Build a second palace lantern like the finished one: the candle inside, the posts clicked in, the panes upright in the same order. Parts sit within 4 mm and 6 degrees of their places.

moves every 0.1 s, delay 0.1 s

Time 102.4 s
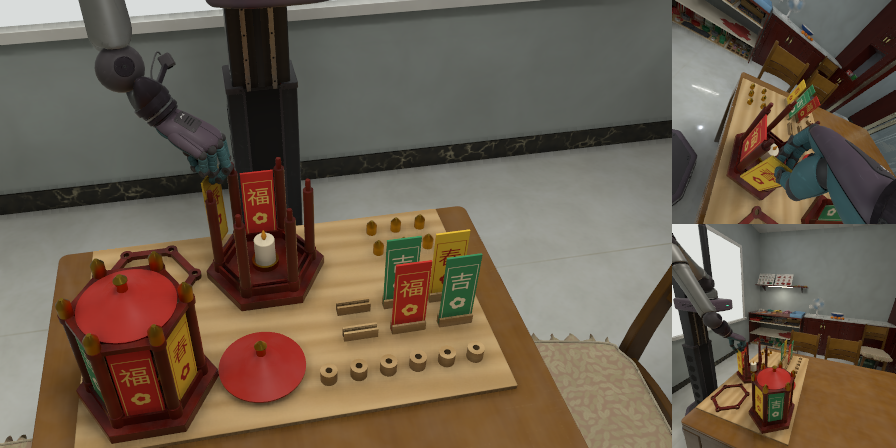C542 R444692499503600501597497476000t517543621i522558623m504557621r490540566l479539560e396565541

hold
R506502499500501501500
R510504497
R513505496500501502500
R511503497
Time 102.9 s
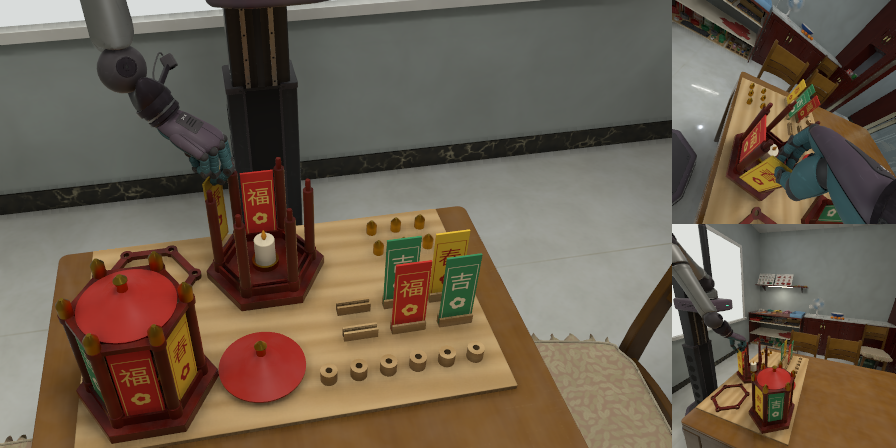C542 R445692498502600501597498476000t517543621i522558623m504557621r490540566l479539560e397565540

R510501498
R508500499
R506499500
hold
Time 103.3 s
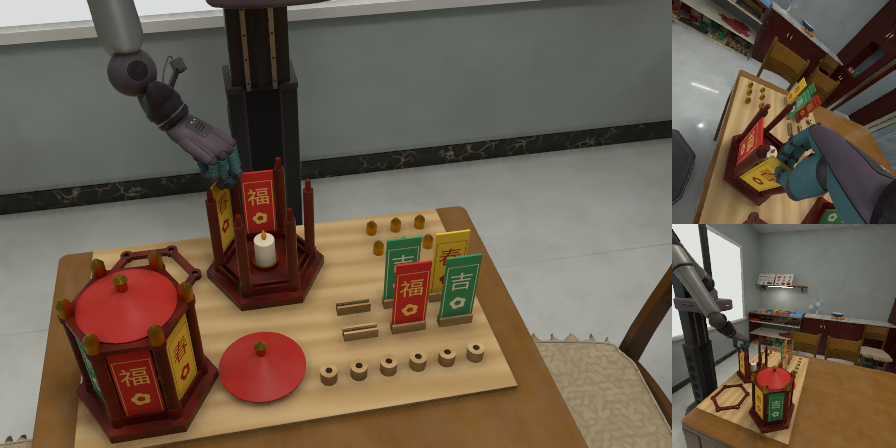C542 R448693497501600501597499475000t517543621i522558623m504557621r490540566l479539560e398565538

hold
hold
hold
hold
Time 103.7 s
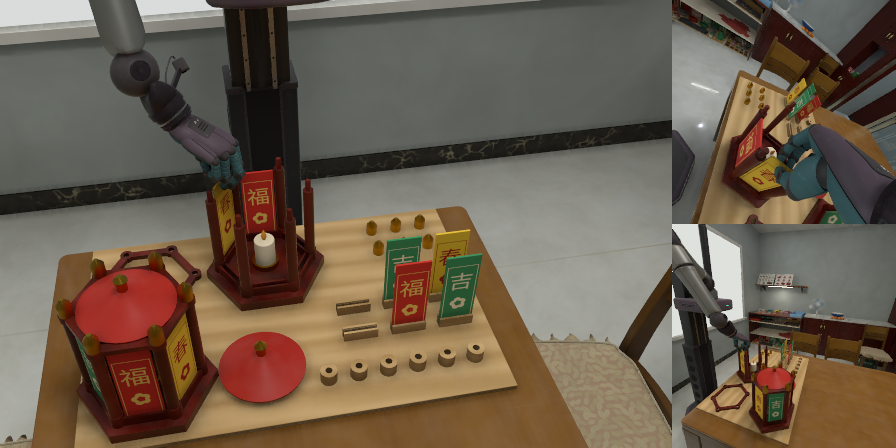C542 R449693497501600501597499475000t517543621i522558623m504557621r490540566l479539560e399565538

hold
R500500501
hold
hold
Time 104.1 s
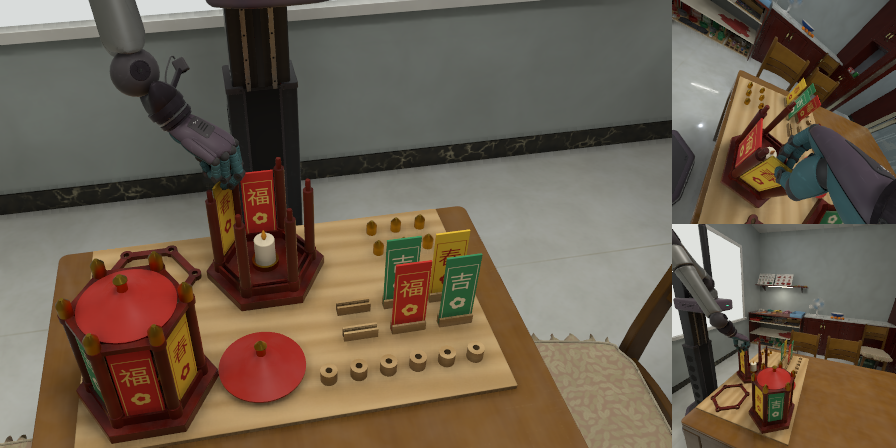C542 R449693497501600501597499475000t517543621i522558623m504557621r490540566l479539560e399565538

R499503501
R499507501
R499512501
R500514501
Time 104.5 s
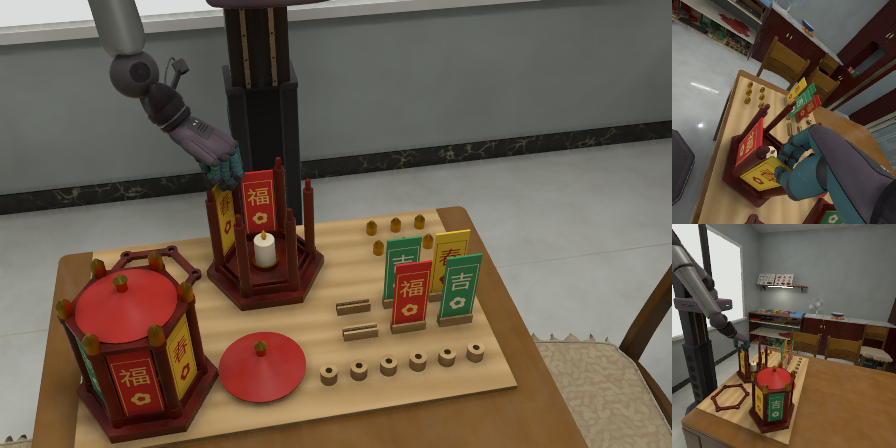C542 R449694497501600501597499475000t517543621i522558623m504557621r490540566l479539560e398566537

R500512501
hold
hold
hold
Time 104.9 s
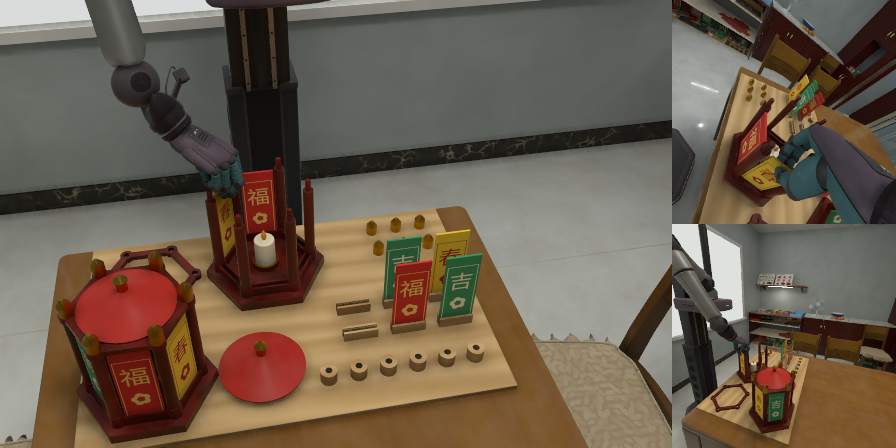C542 R449698497501600501597499475000t517543621i522558623m504557621r490540566l479539560e397570536

hold
R502499501
hold
hold
hold
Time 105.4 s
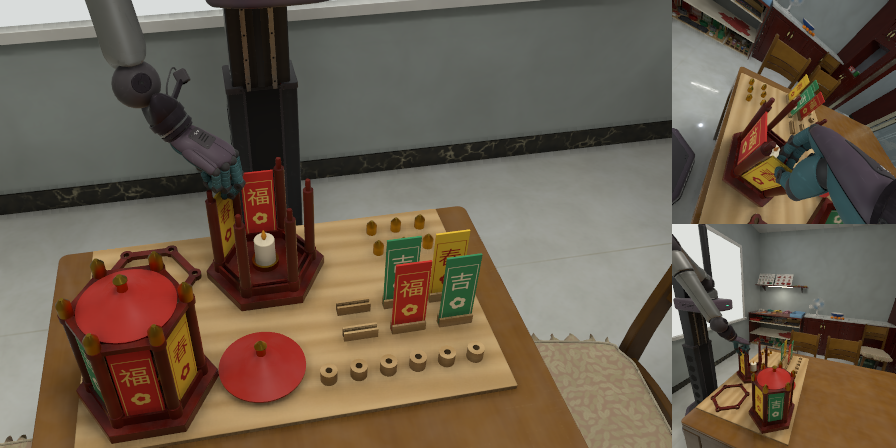C542 R449698497501600501597499475000t517543621i522558623m504557621r490540566l479539560e397570536

hold
Rt500504498i500498499m500498499
Rt499500500i500499500m500499500
Rt500498500i500502500m500502500
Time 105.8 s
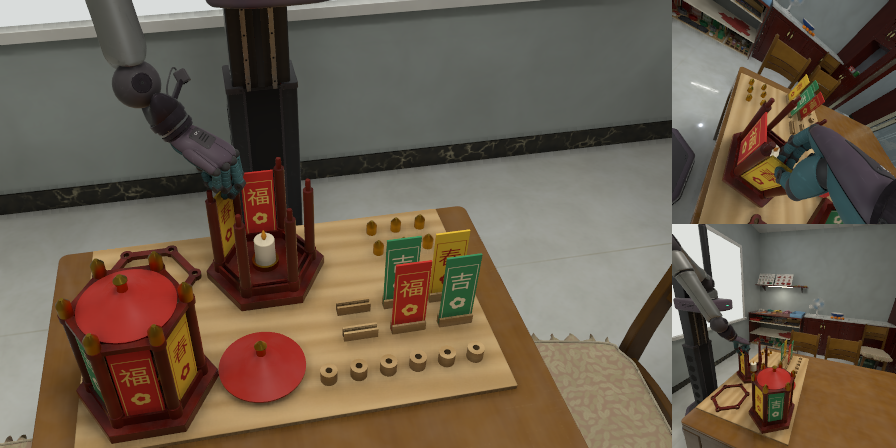C542 R449698497501600501597499475000t517542621i522558623m504557621r490540566l479539560e398570536

R500497501t500497500i500503500m500503500
R500487501m500503500
R501475501t500497500
R503459499500502500500t499492502i501502501m501502502
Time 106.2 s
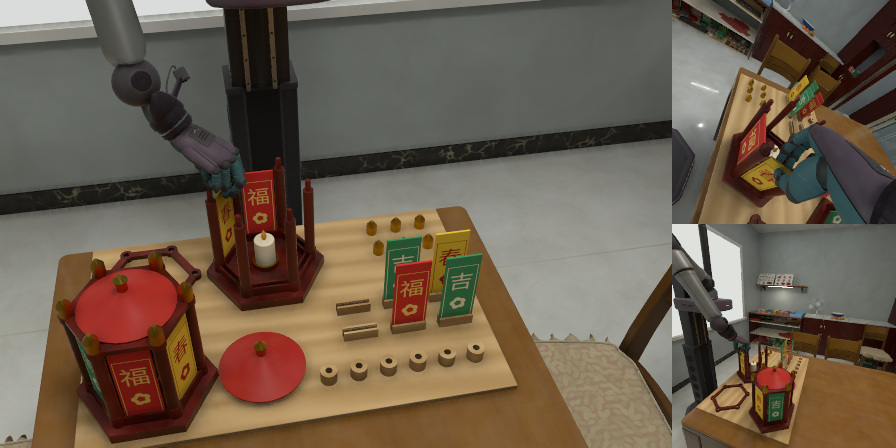C542 R449697497501600501597499475006t517539621i522561623m504560621r490540566l479539560e398570536

R508450494500504500500t499491502i501503502m501504503e517456511
R520457481500510500500t499491502i501504502m501505503e521465502
R534472467500516500500m501504502e523481488
R543488456500520500500t499497501e523497477
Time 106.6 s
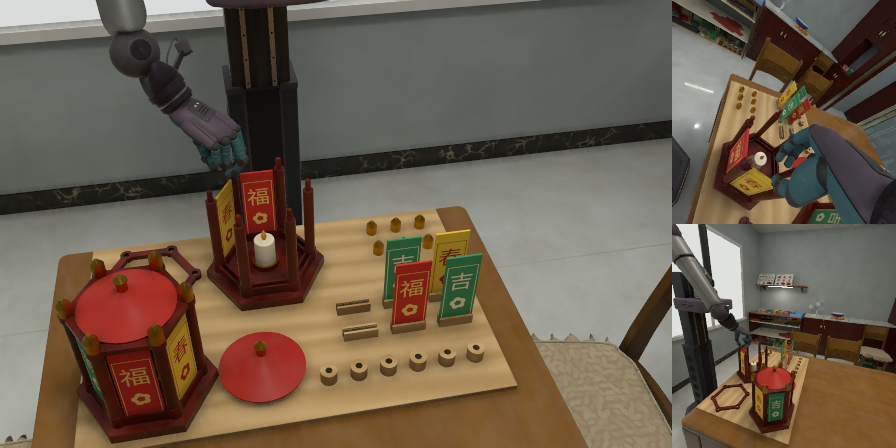C542 R452683493501600501595499469019t516530623i523565625m505564624r490540566l479539560e402558539

R548496451500523500500t499498501i500501500m501501501e525505471
R550499451499524500500e527509468
R552500455499524500500
R554501461499524500500
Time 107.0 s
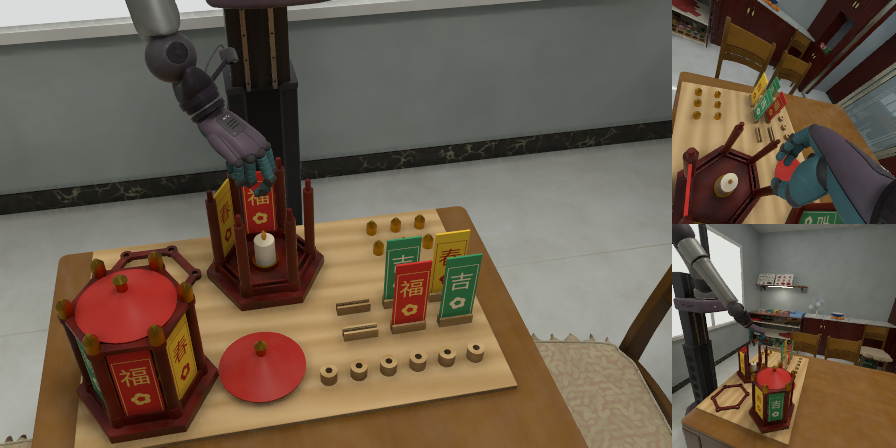C542 R467681478501600501585499447023t515527624i523566625m506566625r490540566l479539560e410557531

R556502467499525500500
R559502474500525500500
R562501482500525500500
R564501490500524501500
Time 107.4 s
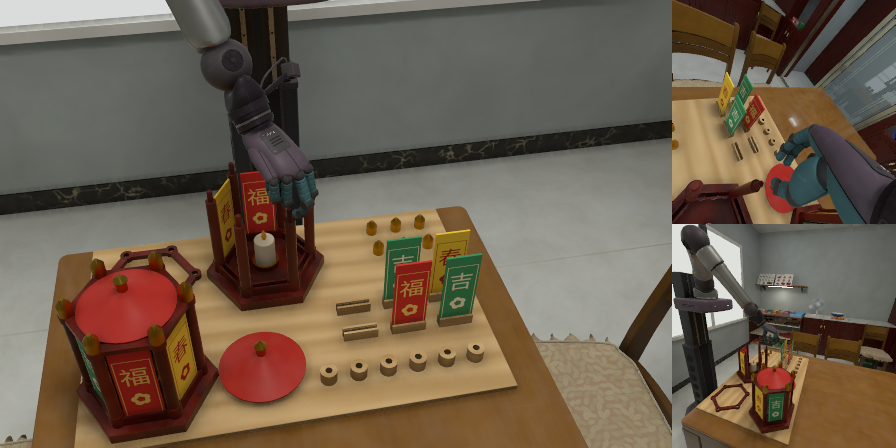C542 R485682467501600501568500426024t515527624i523566625m506566625r490540566l479539560e419561522

R566501497499524501500
R568501503499524501500e537526473
R569502508499524500500e544528473
R568503511499524500500e551528474
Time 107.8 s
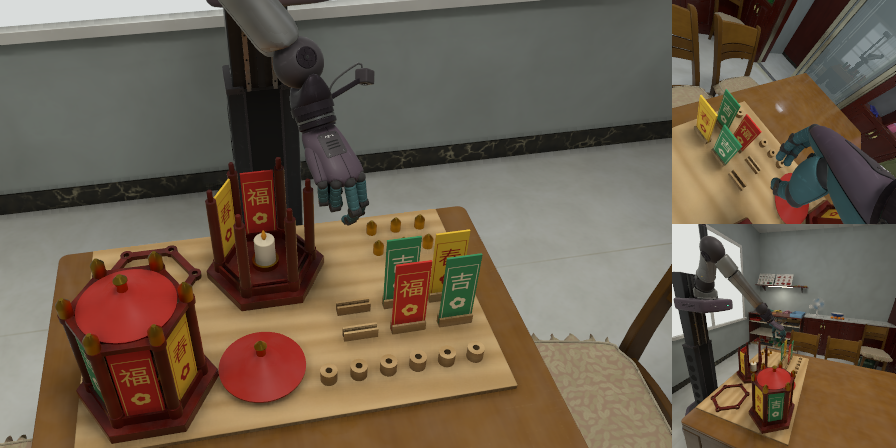C542 R506683466501600500546500411024t515527624i523566625m506566625r490540566l479539560e431567513

R565507511499523500500e557529476
R553518510500519501500e553532480
R539529508500513501500e544536484
R522538505500508501500e530538488
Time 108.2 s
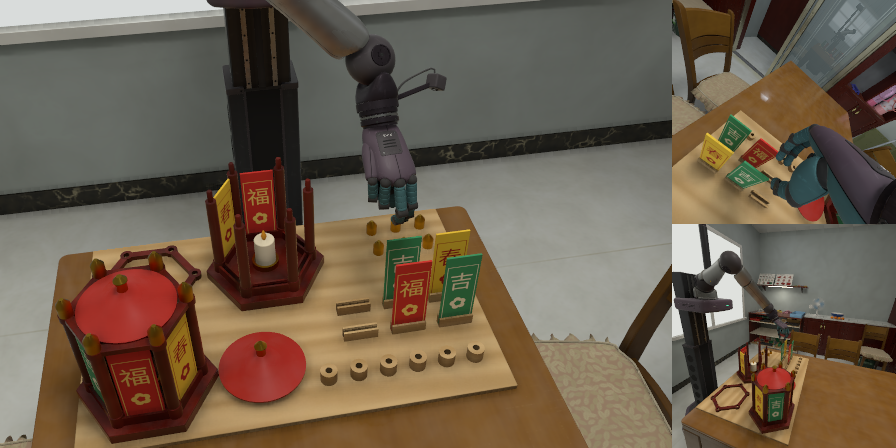C542 R526686469500600500524500403024t515527624i523566625m506566625r490540566l479539560e447576505

R510541503
R502540502
R499535501
R499523501
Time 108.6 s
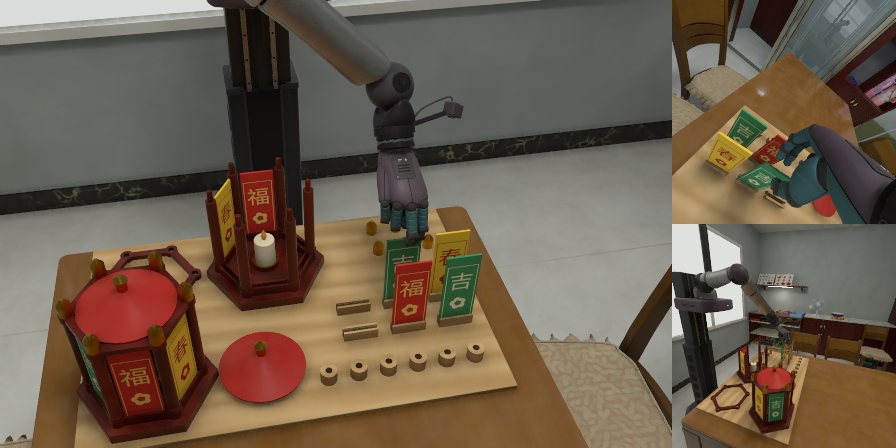C542 R530699469500600500519500402023t515527624i523566625m506566625r490540566l479539560e455588502

hold
hold
hold
hold
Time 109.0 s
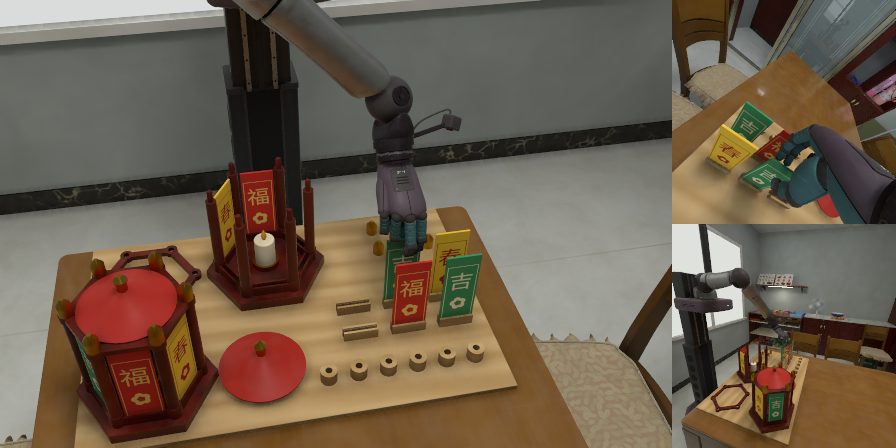C542 R530703469500600500519500402023t515527624i523566625m506566625r490540566l479539560e456592502

hold
hold
hold
R498499500
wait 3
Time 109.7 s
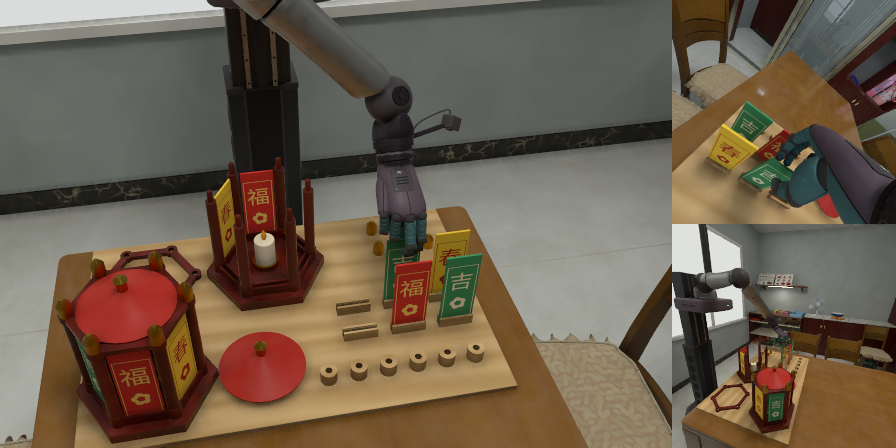C542 R530703469500600500519500402023t515527624i523566625m506566625r490540566l479539560e456592502

hold
Rt500505500i499498500m499496499
Rt501512497i499495498m499495498
Rm499495498
Rt502511497i499495499m499495498
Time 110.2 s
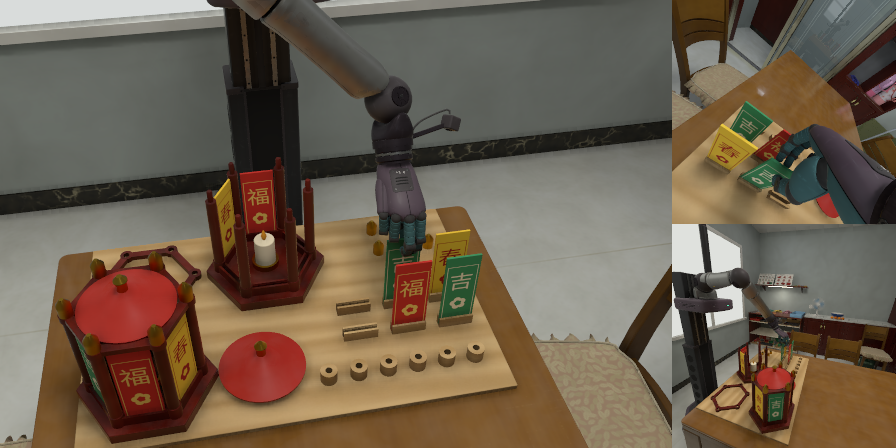C542 R530703469500600500519500402013t515534623i522563624m506562624r490540566l479539560e456592502

Rt502509498i499495498m499495498
Rt502507498i499495498m499495497
Rt501508498i500495498m499495498
Rt501509497i500495498m500495498
Rm500495497
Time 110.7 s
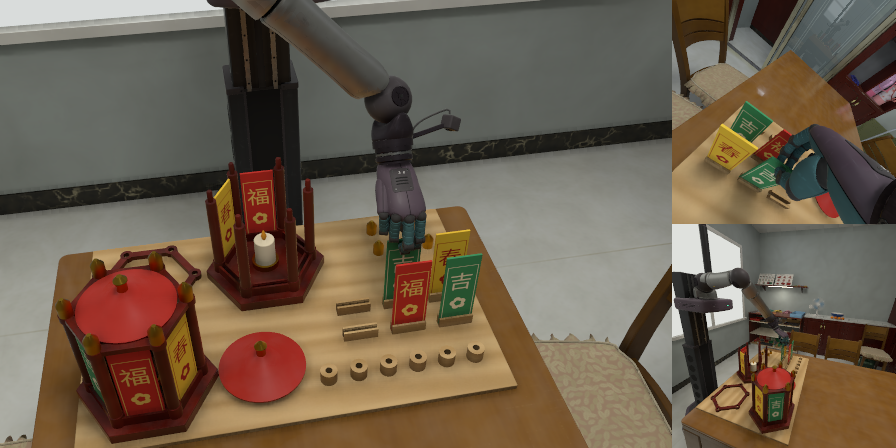C542 R530703469500600500519500402000t517543622i522558622m504558622r490540566l479539560e456592502

Rm500495497
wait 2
R499488501
R499475501e495484502
R499456501
R498444504500501499500
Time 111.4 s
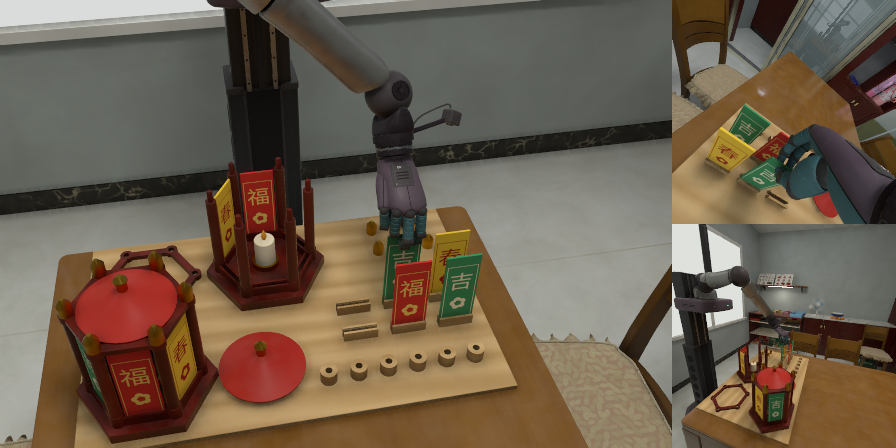C542 R530699469500600500519500402000t517543622i522558622m503557622r490540566l479539560e456590502

R495443517500506499500
R493451533499512500500e496463509
R490467548499518500500e502477506
R487481557499521500500e507490502
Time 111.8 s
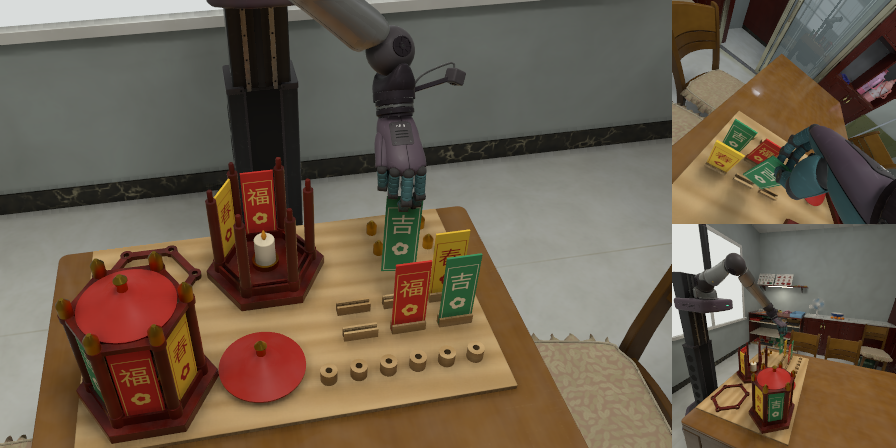C542 R529683475501600499512499401000t517543622i522558622m504557621r490540566l479539560e453577504

R484490559500523500500e511497500
R480493557499524500500e511503498
R474495551499525500500e508503498
R468495544499525500500e503503499
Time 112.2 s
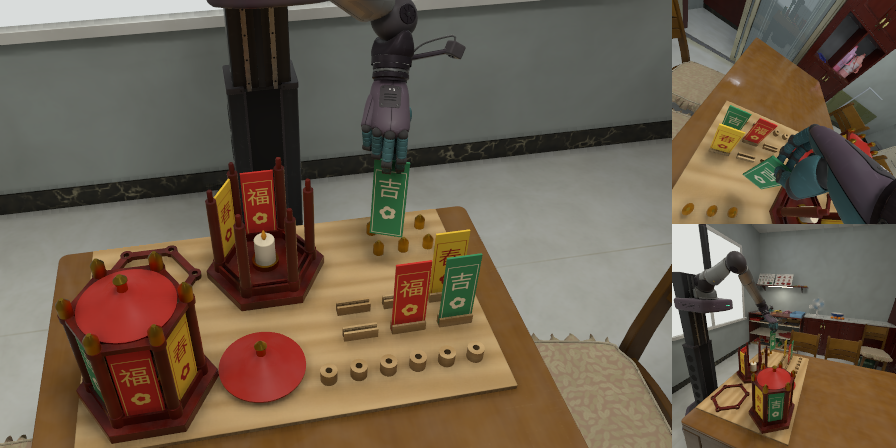C542 R524679493501600498487498401000t517543622i522558622m504557621r490540566l479539560e455574505

R460495535500525500500e493502500
R454495526500525500500
R446495517500525500500
R441496511499525500500
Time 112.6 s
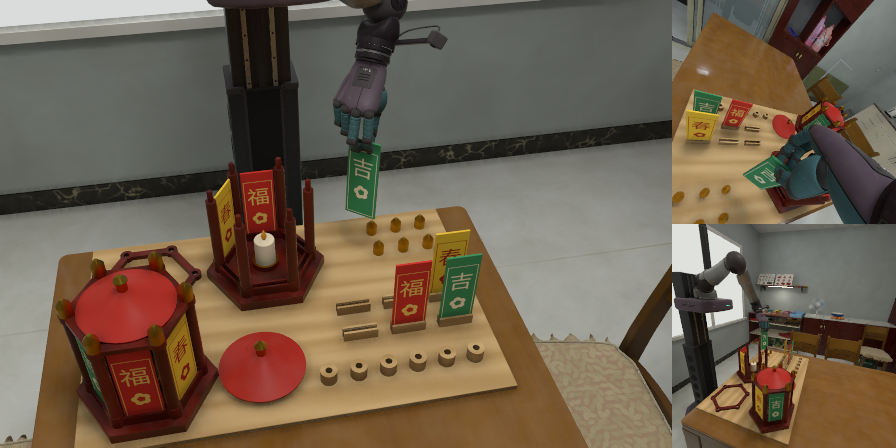C542 R511677503501600498461498408000t517543622i522558622m504557621r490540566l479539560e454575505

R437498506499524500500e462496509
R438504504499523500500e460500509
R450519502500519500500e471514504
R465535502500513500500e485526497
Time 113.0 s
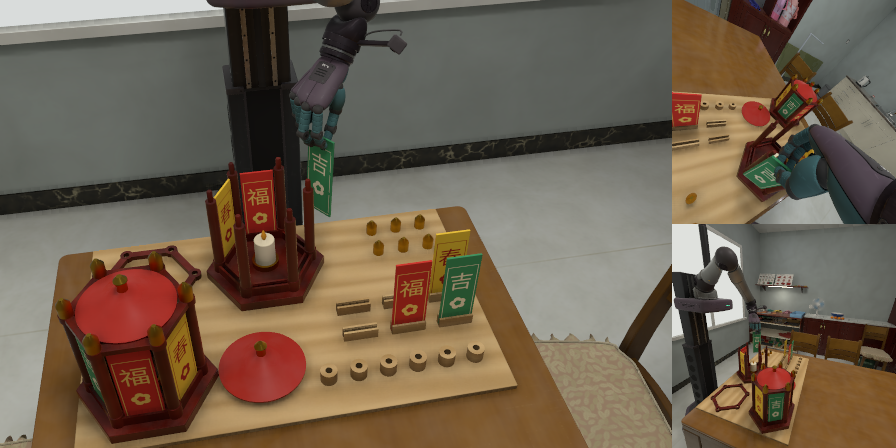C542 R492677505500600496438497421000t517543622i522558622m504557621r490540566l479539560e443573507

R481542501e498534493
R492539501
R497526502
hold
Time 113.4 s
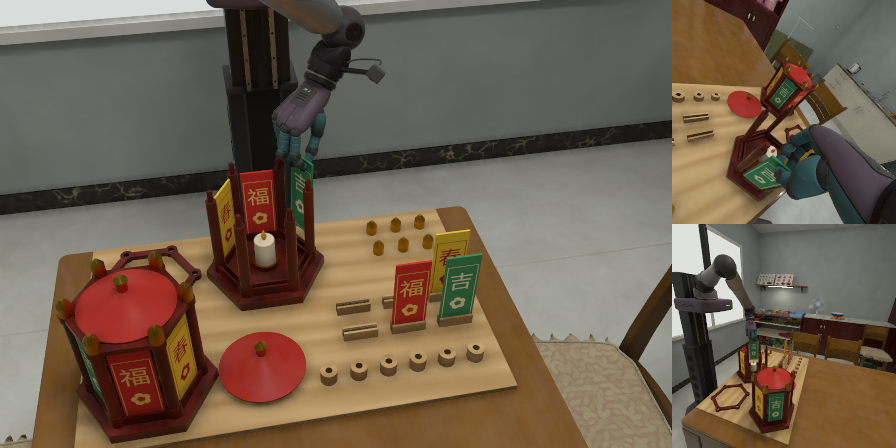C542 R486690505500600496432497427000t517543622i522558622m504557621r490540566l479539560e439582506

hold
hold
hold
R498501498501500499500
R496502497502500498500
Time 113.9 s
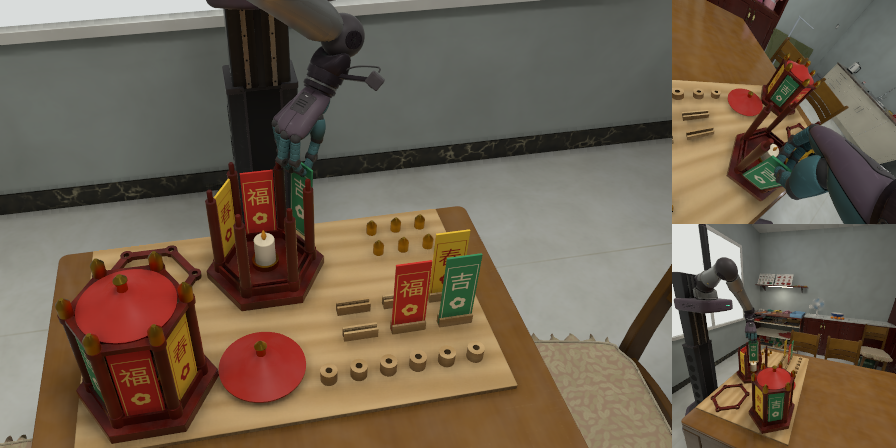C542 R486692505500600496432497427000t517543622i522558622m504557621r490540566l479539560e440585505

R494503495503500497500
R493504495503500496500
R493503495
R493501495
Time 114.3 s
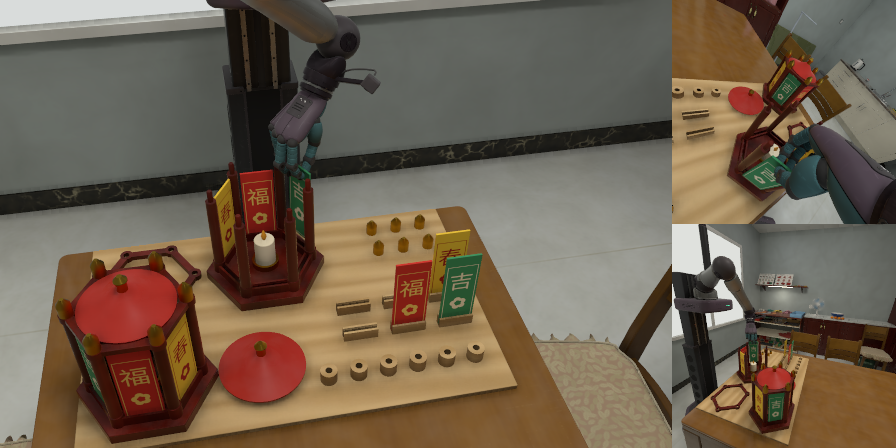C542 R485693504503600499432501427000t517543622i522558622m504557621r490540566l479539560e437584506

R493500495
R494499496
R495499497
hold
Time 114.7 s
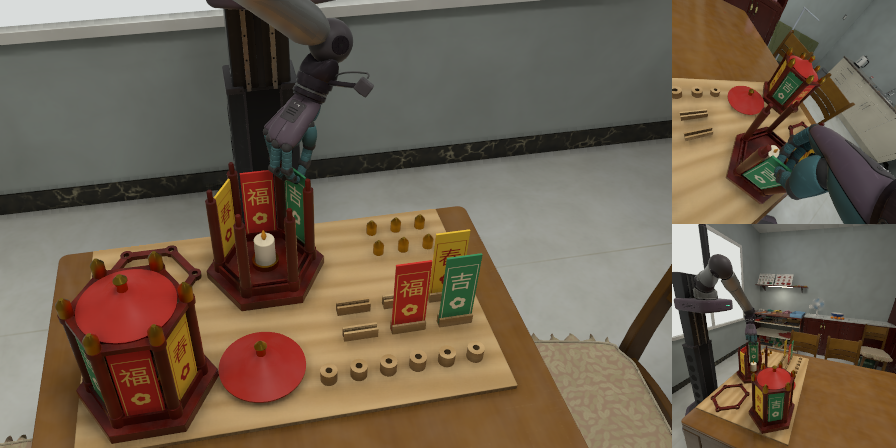C542 R483693502504600500432503427000t517543622i522558622m504557621r490540566l479539560e434583507

hold
hold
hold
R499501501501500499500
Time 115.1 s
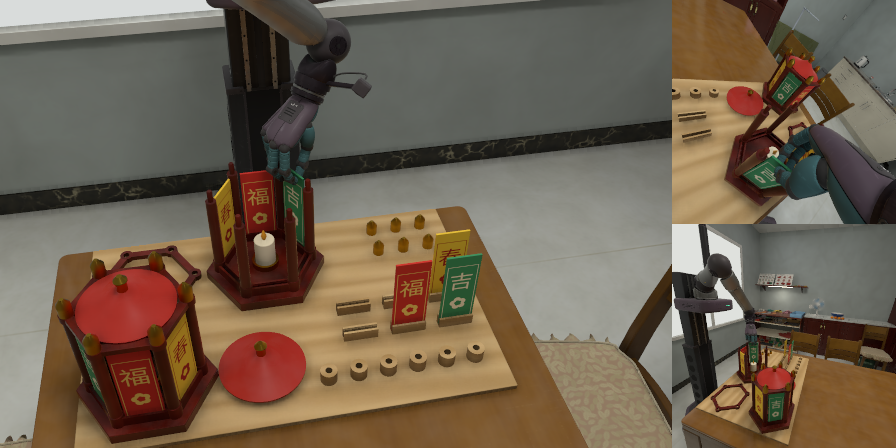C542 R482693501504600500432503427000t517543622i522558622m504557621r490540566l479539560e433582507

R499502501502499498500
R498505501
R499508501
R499511501
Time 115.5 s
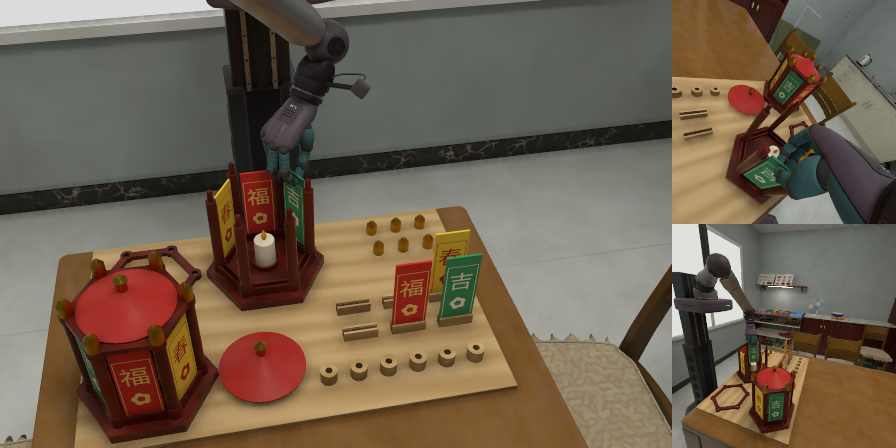C542 R482694501505600501432505427000t517543622i522558622m504557621r490540566l479539560e432583508

R500512502
R500510502
hold
hold
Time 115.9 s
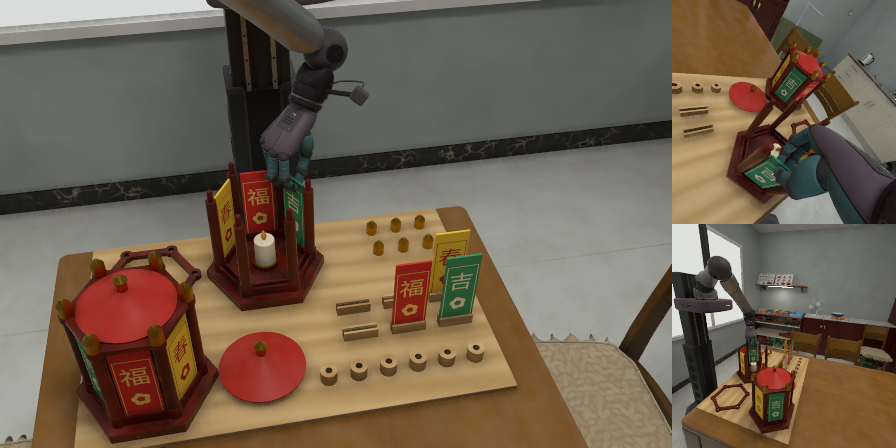C542 R482698502506600502432505426000t517543622i522558622m504557621r490540566l479539560e433585507

hold
hold
Rt500504498i500498499m500498499
R499499500t500499500i500499500m500499500
Rt500498500i500502500m500502500
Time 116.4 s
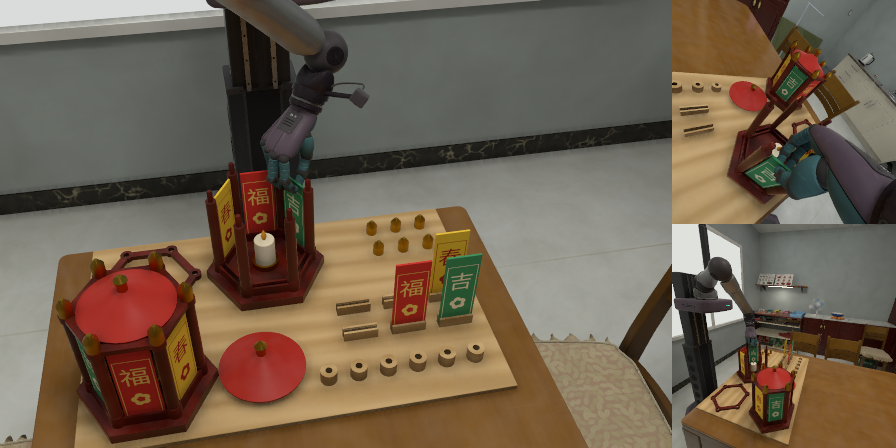C542 R482698502506600502432505426000t517543622i522558622m503557621r490540566l479539560e433586507

R499497500t500497500i500503500m500504500
R500487501i500503500e494493503
R500474501t500497500m500501500
R501457501t499492501i501502501m501502502
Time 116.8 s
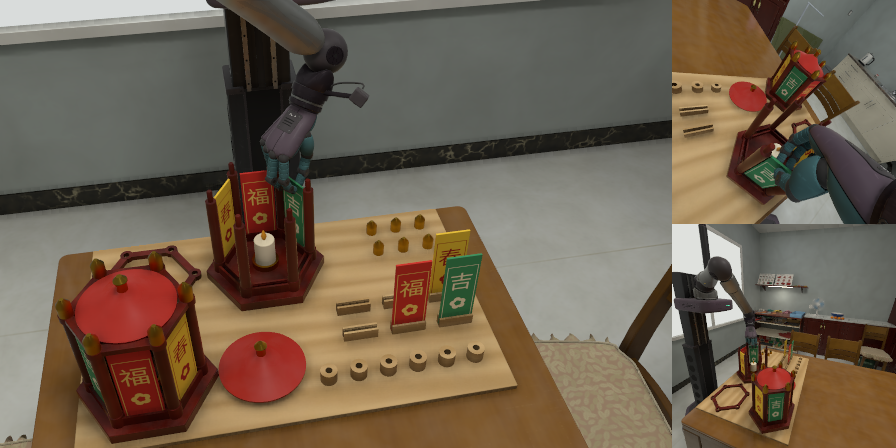C542 R482697501506600502432505426006t517540622i522561622m503560621r490540566l479539560e433585507

R503445499500499500500t499491502i501502502m502504503
R517448491500494500500t499491502i501503502m502505503e500458512
R532459482499488501500i501503502m502504502e511471505
R547478473499482501500t499497501
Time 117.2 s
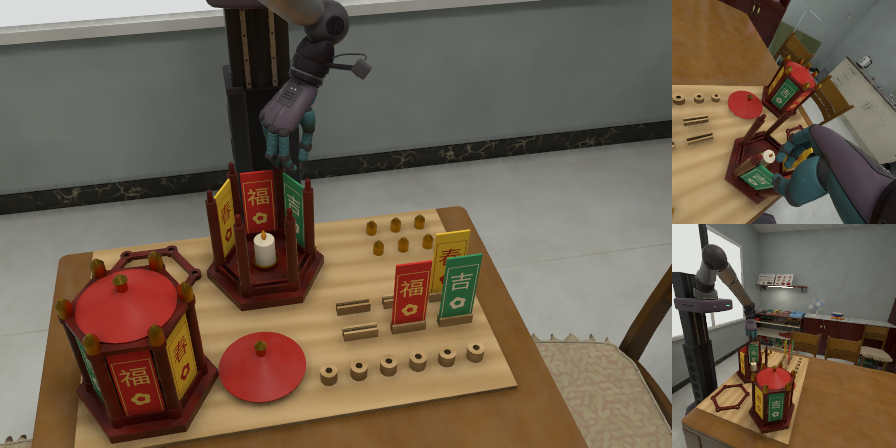C542 R483683501506600502433505426018t516531623i523564624m505564624r490540566l479539560e431573511

R556492467499479501500
R560502465499477501500t500499500
R561505464499477501500t500499500m500501500
R561507464499477501500e535514487
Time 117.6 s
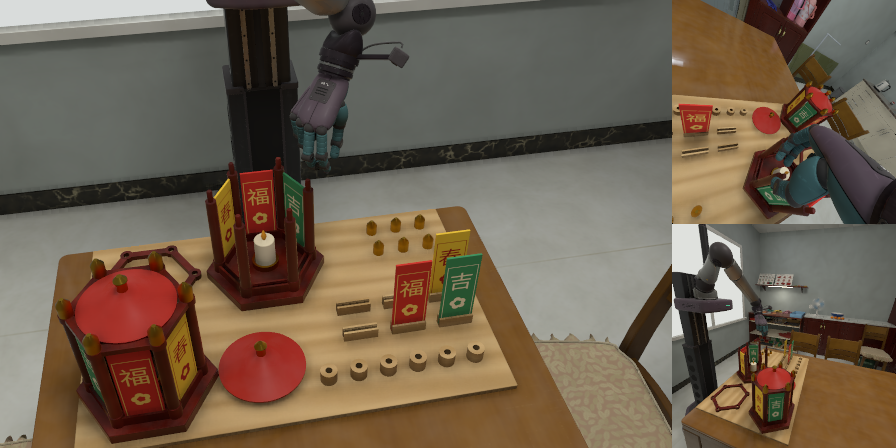C542 R499678491504600502450504413023t515528624i524566625m506565625r490540566l479539560e439571509

R561507464498477500500e534517488
R561507464498476500500e534517490
R560507464498476500500e534516492
R560507464498476501500e534518493
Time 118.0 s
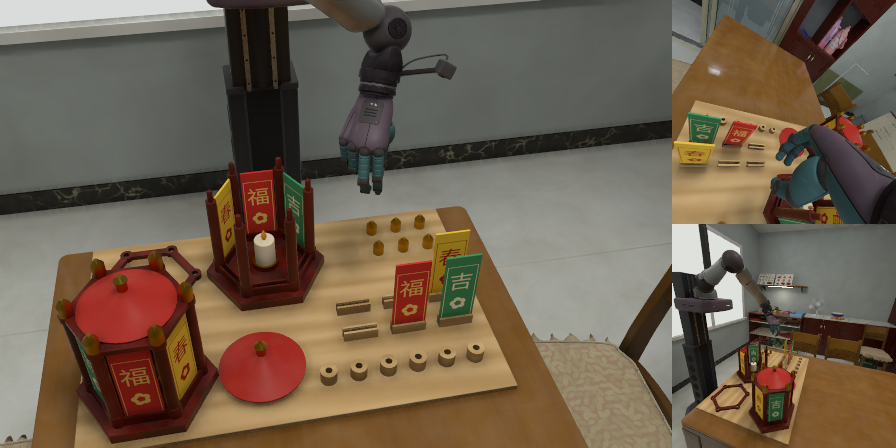C542 R519680479502600502474503404024t515527624i524566625m506566625r490540566l479539560e451575505

R560507464498477501500
R560508464498477501500
R558510465498478500500
R549518470499481500500
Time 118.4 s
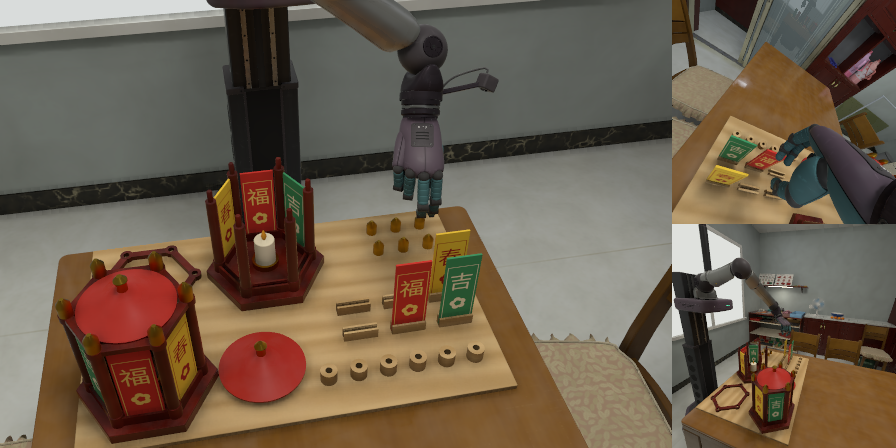C542 R538683468500600501499501400024t515527624i524566625m506566625r490540566l479539560e462581503

R538528476499485500500
R523537485499490500500e520536498
R511542492
R503541497
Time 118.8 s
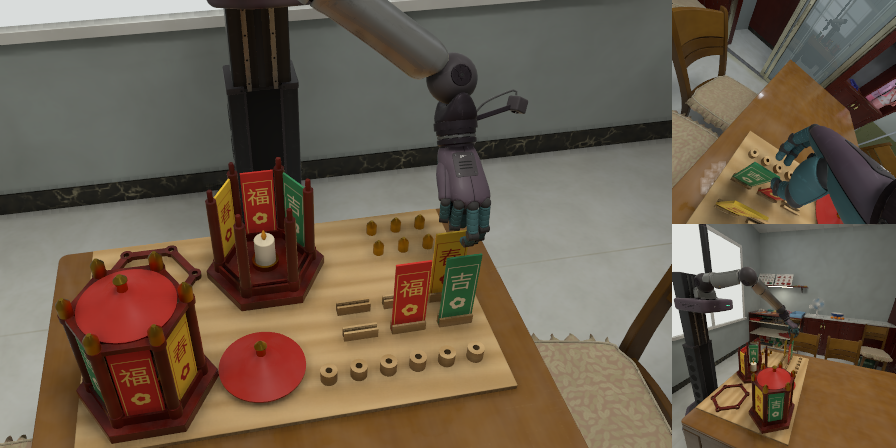C542 R553690459499600501518501402024t515527624i524566625m506566625r490540566l479539560e472589502

R500536500
R499524501
hold
hold
